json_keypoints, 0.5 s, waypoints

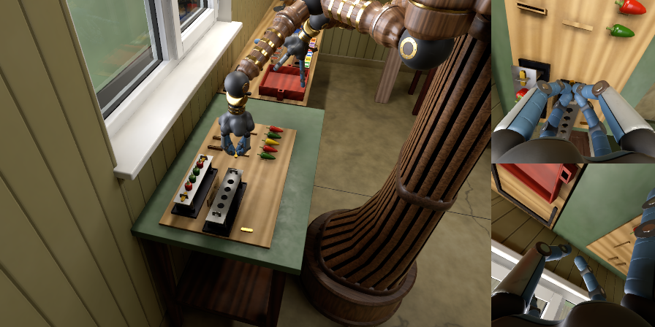R 610 -223 253, 55 2 -83, 1 100 3, 16, tips 0 -18 179, 146 0 157, 0 18 179, -146 0 157. L 590 298 145, 1 0 -100, -41 -91 -1, 5, tips 0 11 177, 15 -3 177, 2 -14 177, -15 3 177. Camera 186 1207 981, 27 -69 -67, -92 -39 2
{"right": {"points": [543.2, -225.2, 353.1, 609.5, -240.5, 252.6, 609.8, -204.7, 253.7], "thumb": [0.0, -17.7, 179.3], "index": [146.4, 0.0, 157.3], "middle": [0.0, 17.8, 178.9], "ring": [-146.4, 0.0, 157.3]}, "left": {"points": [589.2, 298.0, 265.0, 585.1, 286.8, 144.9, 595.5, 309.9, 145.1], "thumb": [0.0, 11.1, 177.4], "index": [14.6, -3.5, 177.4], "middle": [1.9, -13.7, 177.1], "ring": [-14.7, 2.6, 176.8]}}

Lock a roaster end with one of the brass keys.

{"right": {"points": [543.9, -224.1, 352.8, 610.1, -239.4, 252.3, 610.4, -203.6, 253.4], "thumb": [0.0, -17.8, 179.3], "index": [146.3, 0.0, 157.4], "middle": [0.0, 17.6, 179.2], "ring": [-146.3, 0.0, 157.4]}, "left": {"points": [565.1, 391.9, 262.5, 560.1, 383.5, 142.4, 571.9, 399.9, 142.5], "thumb": [0.0, 3.9, 173.4], "index": [3.1, -0.5, 170.7], "middle": [-0.4, -2.3, 170.4], "ring": [-5.0, -0.1, 171.0]}}
